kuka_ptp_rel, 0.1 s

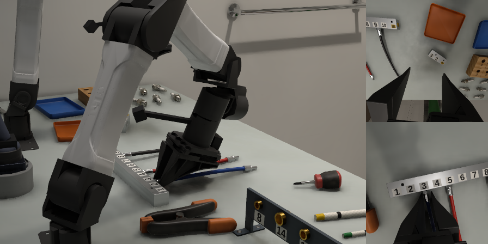R joints 31 30 96 68 75 23, 276 -99 821, -34 10 -93, -9 99 14, 19. L joints 12 7 89 84 91 10, 312 242 955, 0 2 -100, 4 100 2, 75. Camera -97 -1124 1278, 36 88 -30, 93 -37 2

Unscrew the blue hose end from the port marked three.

R: PTP_REL {A1 2.43, A2 3.03, A3 -4.07, A4 4.02, A5 5.18, A6 4.56}
